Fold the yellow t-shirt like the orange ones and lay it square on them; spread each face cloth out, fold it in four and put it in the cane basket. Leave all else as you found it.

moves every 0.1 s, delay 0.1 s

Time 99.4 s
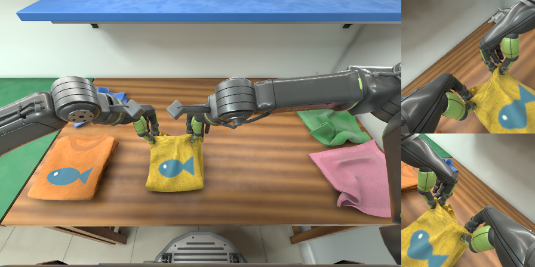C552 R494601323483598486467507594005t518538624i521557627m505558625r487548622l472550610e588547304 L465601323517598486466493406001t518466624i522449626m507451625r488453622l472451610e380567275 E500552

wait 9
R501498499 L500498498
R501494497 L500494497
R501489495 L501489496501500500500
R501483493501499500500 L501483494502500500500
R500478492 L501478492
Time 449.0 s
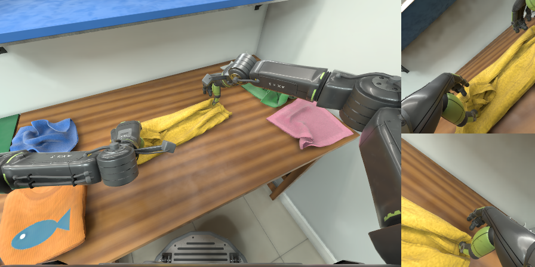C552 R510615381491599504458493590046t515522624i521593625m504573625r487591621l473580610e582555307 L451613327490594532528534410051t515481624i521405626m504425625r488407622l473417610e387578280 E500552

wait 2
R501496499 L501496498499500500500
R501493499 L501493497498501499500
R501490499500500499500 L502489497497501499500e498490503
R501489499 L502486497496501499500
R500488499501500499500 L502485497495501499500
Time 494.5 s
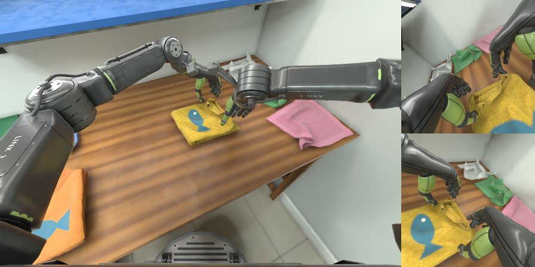C552 R522606346469595499549517585058t515516624i521599626m504580626r488599622l473588610e595542299 L508606373513599491413507451045t515483624i521423625m504423625r487423622l473420609e431560310 E500552

R503486500505502495500t500496500r500488500l500497499 L495498495502504497500
R502482500507503493500i500495499r500490500 L491498493502505496500
R500482499508504492500i500493499r500495500 L489498491502506495500r500499500
R494489496507505492500i500490500r500497500 L485498491501507495500e484505495
R487497494506506493500t501509499i500498500m500497499r500498500 L483499491501507496500
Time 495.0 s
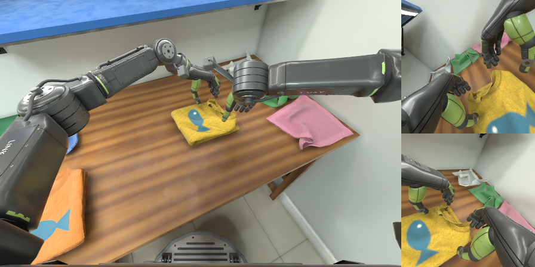C552 R523599347478597509554505584059t515512624i521590626m504582626r488584622l473584609e593537300 L505605371518598493411513457055t515488624i521418625m504418625r487418622l473416609e425563308 E500552

R480501491506506493500t500500499i500498500m499500500r500499500 L481500490500507497500
R474503488505506493500t500498500i500497500m500501500 L479501489500506497500
R469504486504506494500 L478500490500506497500
R467505485503506495500 L478500489499506498500
R469506486503506496500 L479500490499505498500
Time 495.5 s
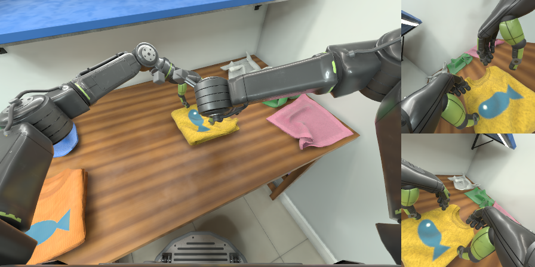C552 R512600343492598520563489577055t515512624i521583626m504582625r488582622l473584609e574536307 L495606366523597491407520469055t515488624i521418625m504418625r487418622l473416609e416566305 E500552

R472507487503505497500e457502505 L481501490499504499500
R477509489503504497500e462500502 L483503491499504500500
R481511491502503498500e469504501 L485505492499504500500
R485514493502502499500e475510501 L487507493
R489516495501502499500e483519502 L489508495500501500500
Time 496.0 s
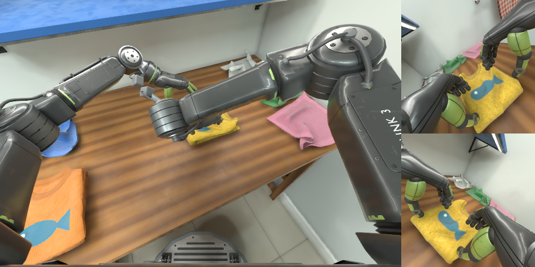C552 R498604337500597526568481570055t515511624i521582626m504582625r488582622l473584609e552538310 L485607362525596488405521476055t515488624i521418625m504418625r487418622l473416609e410568301 E500552

R492514496501501499500e489521502 L493507496500501500500
R495509497e493516501 L496505497
R498504498e499510501 L498502498
Re499503500
hold
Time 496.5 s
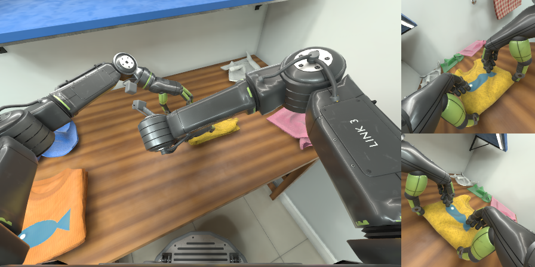C552 R494611335502596527569479569055t515511624i521582626m504582625r488582622l473584609e547546311 L480611360525596487405521478055t515488624i521418625m504418625r487418622l473416609e407571299 E500552

hold
hold
hold
R502499499 L502499499
R503499499
hold
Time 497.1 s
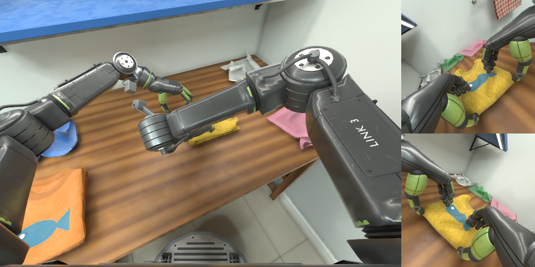C552 R494611335502596527569479569055t515511624i521582626m504582625r488582622l473584609e547545311 L480611360525596487405521478055t515488624i521418625m504418625r487418622l473416609e407570299 E500552

R501499500
hold
hold
R501501499 L501500499
R500504499 L501503499
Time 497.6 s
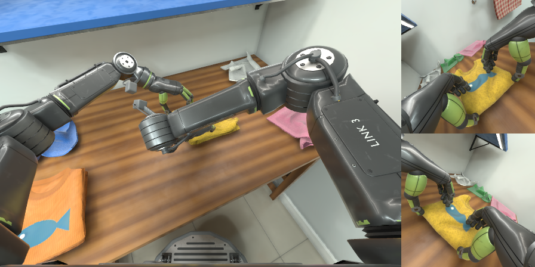C552 R494611335502596527569479569055t515511624i521582626m504582625r488582622l473584609e547545311 L481611360525596487405521478055t515488624i521418625m504418625r487418622l473416609e407570299 E500552

R499507500 L501507498
R499510501 L500509498
R499511501 L500510498
R499510500 L500509499
R499508500 L501508499
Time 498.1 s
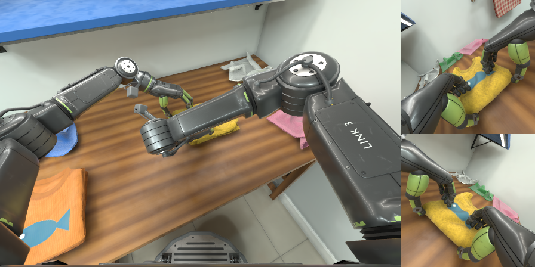C552 R494615336502596527569479569055t515511624i521582626m504582625r488582622l473584609e546548311 L480615360525596487405521477055t515488624i521418625m504418625r487418622l473416609e407572299 E500552

R500506500 L501506498
R500505500 L501505498
R501504500 Lm500501501
R501503500 L501504499500501501500
Lt501501501
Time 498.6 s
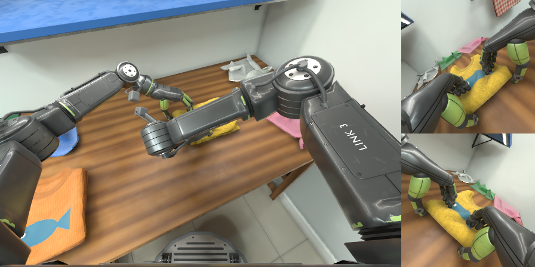C552 R493617337502596527569479569054t514513624i521582626m504582625r488582622l473584609e545549312 L480617360525596488405522478055t514488624i521418625m504418625r487418622l473416609e408574299 E500552

R501502500 Lt501501501
Rt502498501 L500503499
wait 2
R501502499 Lt500502500m501501499
hold
R501501500t502497500
hold
Rt503497500 Lt500502500
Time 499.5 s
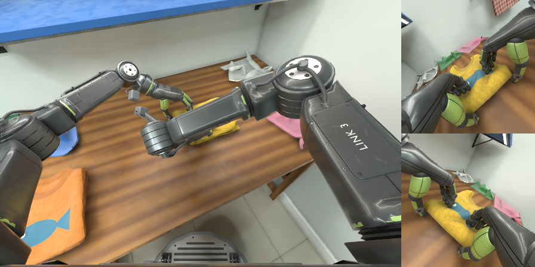C552 R493617337502596527569480569055t514512625i521582626m504582625r488582622l473584609e545549311 L480617360524596488405521478054t516488624i521418625m505419625r487418622l473416609e408574299 E500552

Lt499502500m499500500
hold
Lt499503500
Rt501504500i500495500m500495500r500495500l500494500 Lt500496500i500505500m500505500r500505500l500504500
R501501500 L501502499
R502501500t500505500i500495500m500495500r500495500l500494500 L502502499t500495500i500505500r500505500l500504500
R503501501t500504500i500494500m500495500r500495500l500494500 Li500505500m500504500r500505500l500504500
Rt500504500i500494500m500495500r500495500l500494500 L503502499t499496500i500505500m500504500r500505500l500504500
R503501501t500504500i500493500m500495500r500495500l500494500 L503501499t499496500i500505500m500504500r500505500l500504500
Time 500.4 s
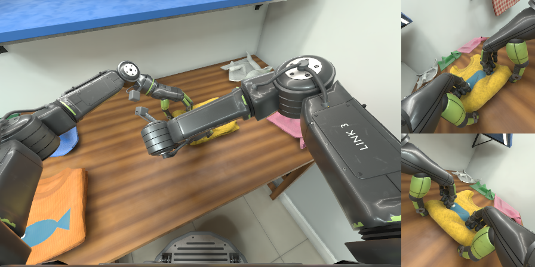C552 R493617337502596527569479569046t515515624i521576626m504576625r488577622l473576609e545549311 L481617360524596488405521478046t516485624i521424626m504423625r487423622l472421609e408574299 E500552

Rt500505500i500493500m500495500r500495500l500495500 L503501499t500496500i500506500m500504500r500505500l500504500
R503500501t500505500i500493500m500495500r500495500l500495500 Lt500496500i500506500m500504500r500505500l500504500
R503501501t500505500i500493500m500495500r500495500l500495500 L502502499t500495500i500506500m500504500r500505500l500504500
Rt500505500i500493500m500495500r500495500l500495500 L502502499i500506500m500504500r500505500l500505500
R502501500t500505500i500493500m500495500r500495500l500496500 L502502499t500495500i500507500m500504501r500505500l500505500
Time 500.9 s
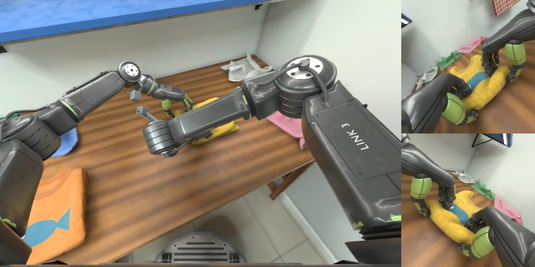C552 R494618337502596527569479569032t515520624i521565626m504569626r488569622l473568609e546549311 L482618360524596488405521478035t515480624i521431626m504428625r487431622l472427609e409574299 E500552

R502501501t500505500i500492499m500494500r500495500l500496500 L502501499t500495500i500507499m500504500r500505500l500505500
R502501501t500506500i500492499m500494500r500495500l500496500 L502502499t500495500i499508499m500505500r500505500l500506500
R502501500t499506499i500492499m500494499r500494500l500496500 L502502499t500495500i499508499m500505500r500506500l500506500
R502501500t499507500i500493500m500494500r500494500l500496500 Lt500494500m500505500r500506500l500506500
R502502500t499506500i500493499m500494500r500494500l500496500 L501503499t499494499i500507499m500505500r500506500l500506500
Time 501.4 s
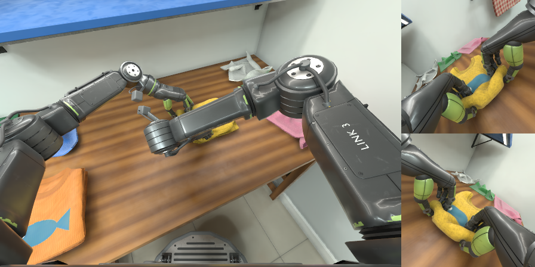C552 R494618338502596528569479569018t516526625i521556626m504563626r488561622l472561609e546549311 L483618360524596488405522479022t516474625i521439626m504434625r487438622l472436609e409574300 E500552

R502502500t500506500i500492498m500494500r500494499l500496500 L501503499t499494499i500507499m500505500r500506499l500506500
Rt500508499m500499499r500493499l500496500 L501503499t499494500i500507500m500505500r500507499l500506500
R501502500t501512497i500494497m500497498r500491499l500492500 Lt500495500i500507500m500505500r500506499l501506500
Rt502527491i498485494m500493497r500492500 L500503499t500493500i500508499m500505500r500506500l501506500
R501503499t504540481i497478489m500489496 Lt500497499i500509498m500503500r500505500l500506500
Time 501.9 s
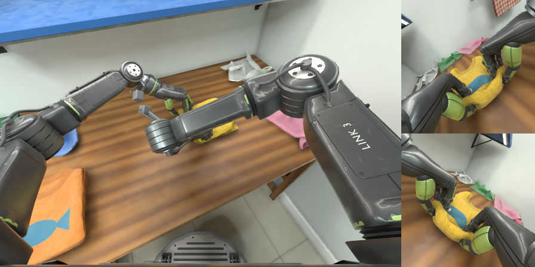C552 R495618339502596528569478569010t515529625i521550626m504558625r487553622l472554609e546549312 L483617360525596488405522479013t515470625i521444627m504439626r487447622l472445610e410574300 E500552

Rt505544477i497476487m500490495r502492496 Lt501481494i499513495m500505498l500502500
Rm500492496r502491496 Lt503465486i498520492m500509496l500501499
Rt505543478 Lt506453476i497525487m501512494
R500502498i496474486m501492497r501495497 L499503498
Rr501494497 L499503499i498527486r501502499
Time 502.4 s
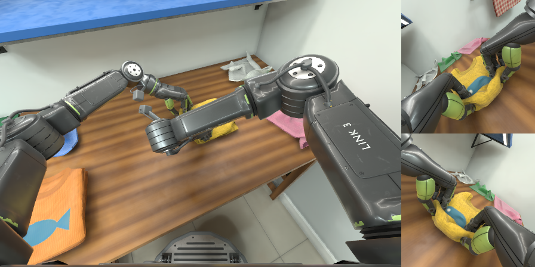C552 R495618339502596528569478569005t516532624i522551626m504553623r488549622l472549609e546549312 L484617360525596488405522479005t514466625i520447626m504445624r487450622l472450609e410574300 E500552

Rm501491496 Lm500508496l500501500
Rt505543477r501496498 Lm500509496r501503499
Rr501495498
Lt505458477
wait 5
R500497497500500499500 L498499498500499499500
R500491495501499498500e499502500 L495493497500498497500
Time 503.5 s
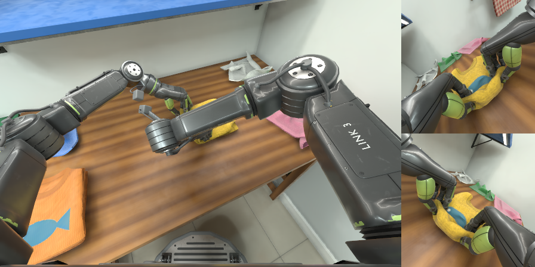C552 R495618339502596528569478569005t516532625i522551626m504553624r488548622l472549609e546549312 L483617360524596488405522478004t516464625i522446627m505445624r487451622l472451609e410574300 E500552

R500485492503497497500e501502500 L492486496501497496500
R501479491504495496500e504500501 L491480494502495495500
R503477490505492496500e505487500 L490478489502492494500
R504478490505489496500e502472498 L491478486502489494500
R505482490505487496500e502468496 L492483482501487495500
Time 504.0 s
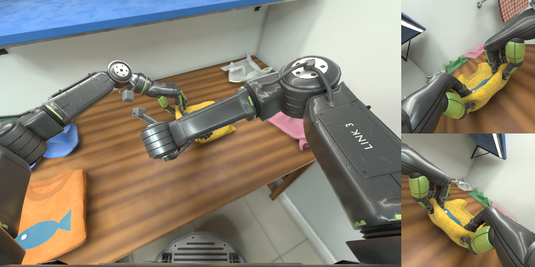C552 R495610335506594533562471573005t517533624i522552626m504553624r488547621l472549609e547548311 L480610358533594493409530471004t516464624i522446627m505445624r487451622l472451609e401574294 E500551

R505479492504486497500 L494478482502486495500
R505479494502486498500 L498479484501486497500
R505479498501486500500 L501479488501486499500
R506478502500485500500 L503478490500485500500
R508477504500485500500 L503477491500485500500
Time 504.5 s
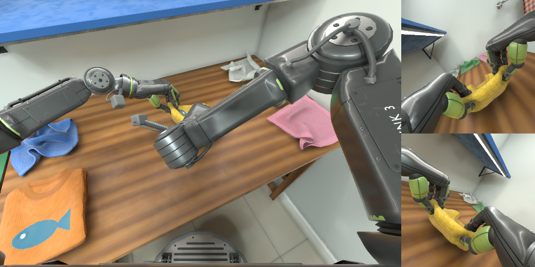C552 R497599333500592540540463584004t518533624i522552626m504553624r488546621l472549609e554532309 L477599351539592505421537450003t515464624i522446627m505445624r487451622l472451609e387569284 E500552

R510476505500485501500 L503476491500485499500
R512477506500485501500 L503476492500485499500
R513477507500485500500 L503477494500485500500e496485498
R513478508500486500500 L503478496499485500500
R513479509500486500500 L503479498499486500500
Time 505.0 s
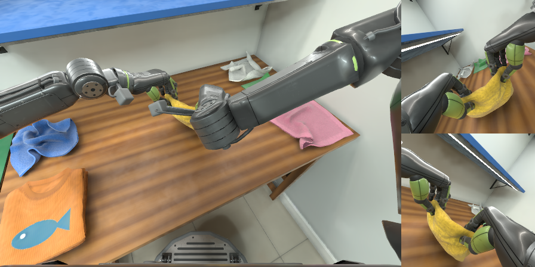C552 R502587336489592538515464592004t518533624i522552626m504553624r488546621l472549609e574523304 L478587347537592516439537430003t514464624i522446627m505445624r487451622l472451609e382559281 E500552

R512481510500487500500 L504480500500487500500
R512482512500488501500 L506481501500487500500m500510495
R511482514499488501500 L508481502499487501500
R512482515499488500500 L510482504499488501500
R512482516499488500500r500498499 L511482505499489501500
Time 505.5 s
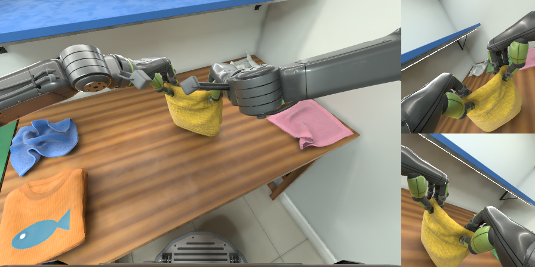C552 R508576343479592533490465593004t519533625i522552626m504552623r488545620l472549609e596520292 L481576348531592524460536416003t514464624i523446627m504445624r487451622l472451609e387555287 E500552

R510485516499490500500 L510485505499490501500
R509487515499492500500e511496489 L509487505499491500500
R506491511499494500500r501498499 L507491504499494500500
R504492507500496500500 L505493502500496500500
R502496503500498500500
